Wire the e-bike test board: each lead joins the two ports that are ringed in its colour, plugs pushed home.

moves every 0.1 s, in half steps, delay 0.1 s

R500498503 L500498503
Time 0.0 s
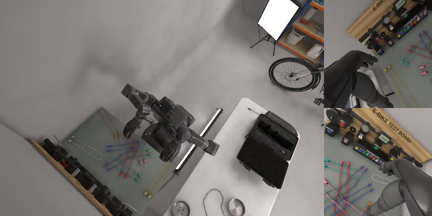C560 R492829378500600500430500428096t515488623i521606624m504606625r487607622l472604602e477817458 L551824343500600500570500572096t515512623i521394624m504394625r487393622l472396602e631822353

R502494504 L502494504
R502486507e494498492 L502486507e509482515
R502472507499500502500e490494487 L502472507e515464525
R502462507e491484485 L504460508499500502500e519450531
R503454505e497476487 L502454507e516446528
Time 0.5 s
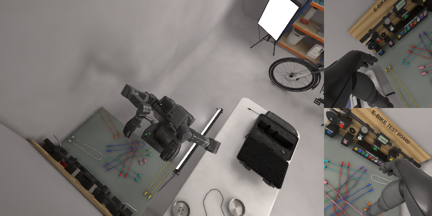C560 R492825378500600500430499428096t515488623i521606624m504606625r487607622l472604602e477817457 L551820344500600500570500572096t515512623i521394624m504394625r487393622l472396602e632818356

R502446504e503470487 L501446506e510440529
R500442503e506466487 L500442503e506438528
R497450503e505466491 L499450502e506444521
R499456502e504466495 L499454502e507446516
R499456502e503464497 L499456502e507448514
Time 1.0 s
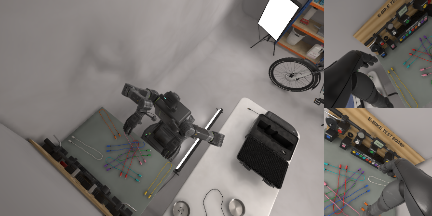C560 R493812379500600500430499428096t515488623i521606624m504606625r487607622l472604602e478809454 L552807344499600500570500572096t515512623i521394624m504394625r487393622l472396602e634803363

R499456502e503464497 L499454502e506448515
R499454502e504464495 L499454502e504448514
R497454500e504464495 L497452503e503448513
R497452500e504464495 L496454502e501448511
R497456500e501464496 L497456500e502450510
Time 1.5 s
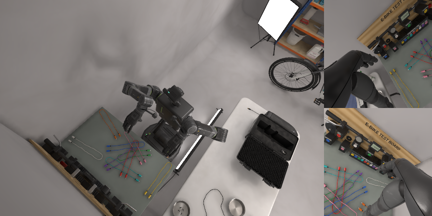C560 R493800378500600500430499428096t515488623i521606624m504606625r487607622l472604602e479800452 L552795344499600500570501572096t515512623i521394624m504394625r487393622l472396602e636790366

R497458500e501466496 L497456500e502450510
R497458500e501466496 L497456500e502452510
R499456502e502466494 L497454500e501452508
R497456503e502466494 L497456500e501452506
R496458502e499466494 L496460502e501454506
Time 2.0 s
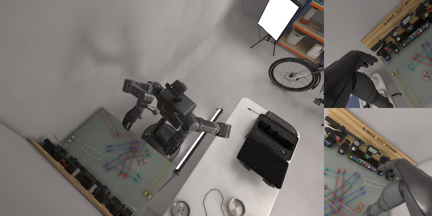C560 R493789378500600500430499428096t515488623i521606624m504606625r487607622l472604602e480790451 L551784344499600500570501572096t515512623i521394624m504394625r487393622l472396602e636777369

R496458502e501466493 L496458502e501452506
R497456500e500466490 L497454503e499452507
R497458500e500468490 L499456502e501454506
R499458502e500466490 L499456502e501454506
R499464502501500498500e497466495 L499462502e502456504
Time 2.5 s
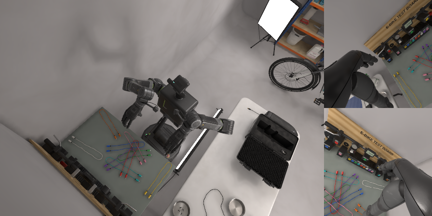C560 R492779378500600500430499428096t515488623i521606624m504606625r487607622l472604602e480782449 L551773344499600500570501572096t515512623i521394624m504394625r487393622l472396602e636765370

R499470502e493466499 L499470502e504458501
R497480503e494478501 L499480502e504472501
Re497492500 L499490502500500500500e502488501
hold
R500496503
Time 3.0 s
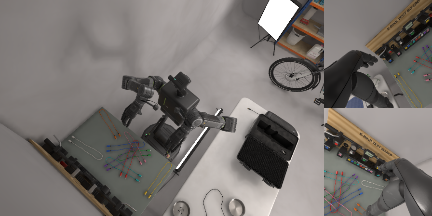C560 R492774378500600500430500428096t515488623i521606624m504606625r487607622l472604602e479776448 L551769343499600500570500572096t515512623i521394624m504394625r487393622l472396602e637757371

hold
hold
hold
L497502503
L491518498503504497500
L485548490508510494500
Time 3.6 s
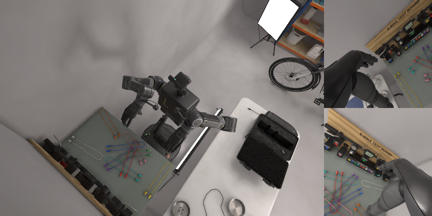C560 R492774378500600500430500428096t515488623i521606624m504606625r487607622l472604602e479776448 L551769343499600500570500572096t515512623i521394624m504394625r487393622l472396602e637757371

L474584484514516493500
L470620483521522494500
L470648489526526493500
L475672503532530493500e499570419
L484686523535532495500e502584416
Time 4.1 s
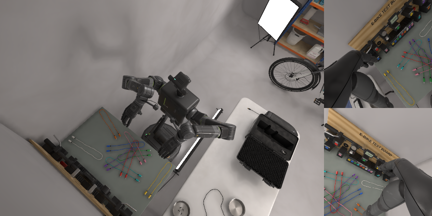C560 R492774378500600500430500428096t515488623i521606624m504606625r487607622l472604602e479776448 L545793340506599514579487559096t515512623i521394624m504394625r487393622l472396602e636764359

L496692546540532499500e509596422
L510686570544530503500e516600436
L522672590547528505500e523602447
L532650603546524507500e529600459
L538620608542516509500e533594473
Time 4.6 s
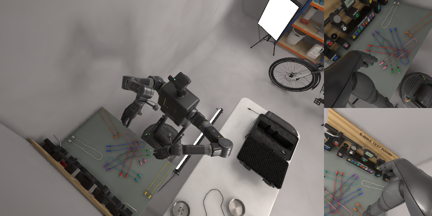C560 R492774377500600500430500428096t515488623i521606624m504606625r487607622l472604602e479775448 L545840354516588545592470527096t515512623i521394624m504394625r487393622l472396602e639788341

L539594607539512509500e537584484
L538564596535508511500e536572494
L532544581529504508500e531556500
L525526561521502506500e526538503
L515514538512502505500
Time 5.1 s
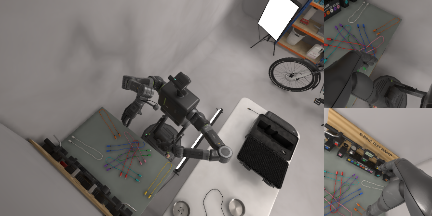C560 R492774378500600500430500428096t515488623i521606624m504606625r487607622l472604602e479775448 L555862379515570570596472507096t515512623i521394624m504394625r487393622l472396602e647808337

L506504518506500502500
hold
hold
hold
hold
L499496504
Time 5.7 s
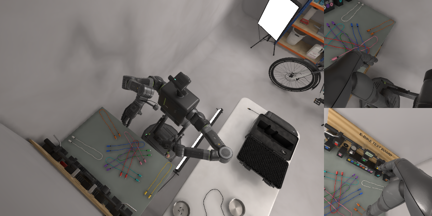C560 R492774378500600500430500428096t515488623i521606624m504606625r487607622l472604602e479776448 L557864384514566574596473505096t515512623i521394624m504394625r487393622l472396602e649810338

hold
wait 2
B500500501
B500499506
B499497515
B498495525
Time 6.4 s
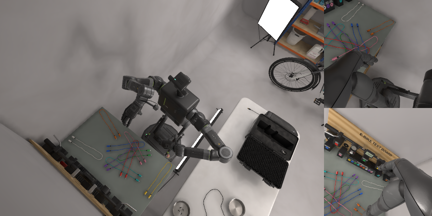C560 R492774377500600500431500428096t515488623i521606624m504606625r487607622l472604602e479776448 L557864384514566574596473506096t515512623i521394624m504394625r487393622l472396602e649810338

B498493534
B498491542
B498489550
B497488557
B497487563
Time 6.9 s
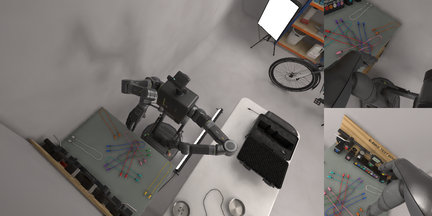C560 R500774371500600500441500420096t515488623i521606624m504606625r487607622l472604602e478776439 L563864386504566575595473518096t515512623i521394624m504394625r487393622l472396602e661810352

B497486569
B497484575
B496483580
B496483583
B496483584
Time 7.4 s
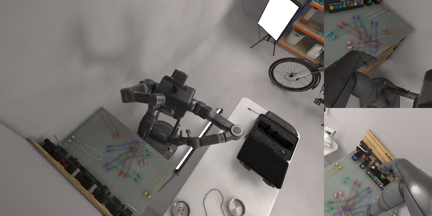C560 R518774361500600501463500407096t515488623i521606624m504606625r487607622l472604602e479776421 L575864391485566574587473542096t515512623i521394624m504394625r487393622l472396602e678810384

B496482586
B496482585
B497482584
B497483584
B496483581
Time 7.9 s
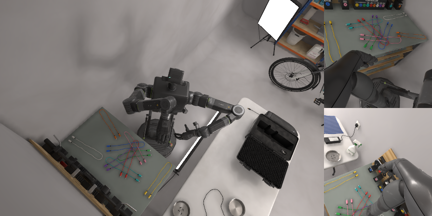C560 R542774356500600500493500400096t515488623i521606624m504606625r487607622l472604602e487776402 L587864403463566565570474566096t515512623i521394624m504394625r487393622l472396602e687810426

B496484576
B497485572
B497486567
B497488561
B497489554
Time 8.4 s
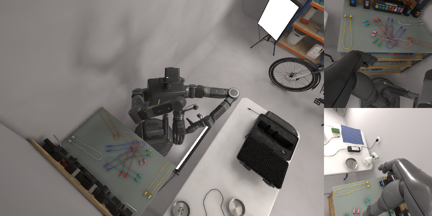C560 R563774358500600500520500402096t515488623i521606624m504606625r487607622l472604602e498776386 L594864415447566553550474583096t515512623i521394624m504394625r487393622l472396602e685810464

B498491546
B498492538
B499494528
B499496519
B499498511
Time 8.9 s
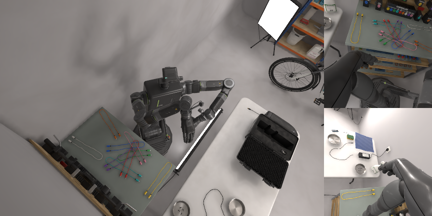C560 R576774361500600500535500406096t515488623i521606624m504606625r487607622l472604602e507776379 L597864422439566544536474589096t515512623i521394624m504394625r487393622l472396602e678810486

hold
L498498501
hold
hold
hold
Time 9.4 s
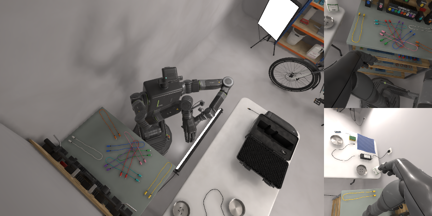C560 R577774362500600500537500407096t515488623i521606624m504606625r487607622l472604602e508776379 L598864423438566543534473590096t515512623i521394624m504394625r487393622l472396602e677810489

R496498501 E492503
E470511
E437522
E403534
E377543
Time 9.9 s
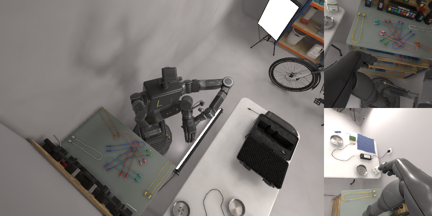C560 R577774362500600500537500407096t515488623i521606624m504606625r487607622l472604602e508776379 L597864423438566543534473590096t515512623i521394624m504394625r487393622l472396602e677810488

E365547
E370545
E391538
E425526
hold
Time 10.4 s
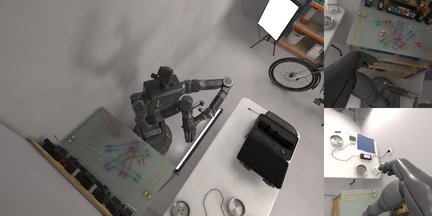C560 R577774362500600500537500407096t515488623i521606624m504606625r487607622l472604602e508776379 L597864423438566543534473590096t515512623i521394624m504394625r487393622l472396602e677810488

hold
hold
hold
hold
hold
hold
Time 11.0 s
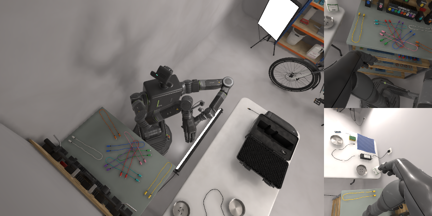C560 R577774362500600500537500407096t515488623i521606624m504606625r487607622l472604602e508776379 L597864423438566543534473590096t515512623i521394624m504394625r487393622l472396602e677810488

Rm500498500
Ri498500500m500481499r500489501l500498501
Ri496500500m500456485r500458494l502476507
Ri495500500m502445462r502437467l506446496
Rm502458456r503449447l507439468
Ri498500500m502482468r502476456l504462454
Rr501496479l502488463
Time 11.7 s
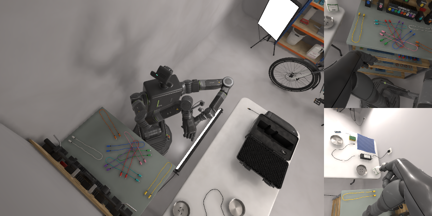C560 R577774362500600500537500407073t515488623i516605624m505548591r489543591l477550598e508776379 L597864423438566543534473590096t515512623i521394624m504394625r487393622l472396602e677810488

Rm500499494l500500483
Rm500500496r500501495l501500494
hold
R500502500r500500498
R504506499499498498500r500500499
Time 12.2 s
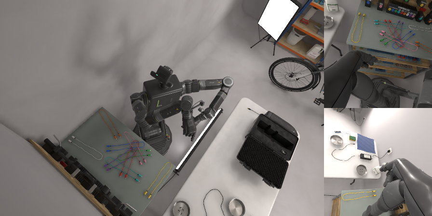C560 R577774362500600500537500407072t515488623i516605624m506544575r490540567l479539560e508776379 L597864423438566543534473590096t515512623i521394624m504394625r487393622l472396602e677810488

R509512499500496497500e509518489
R512516496501494494500e513528484
R517520496500494493500e516534481
R521524495499492491500e519540479
R524526493500492490500e523546477
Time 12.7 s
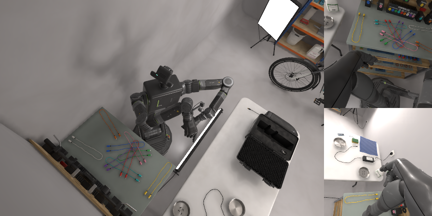C560 R581777361503600500540499408072t515488623i516605624m506544575r490540566l479539559e510781376 L597864423438566543534473590096t515512623i521394624m504394625r487393622l472396602e677810488

R526530491502492486500e523554474
R526532491503494483500e523564474
R524534488503494480500e524574475
R523534484504494478500e525582477
R518534480506498474500e525590480
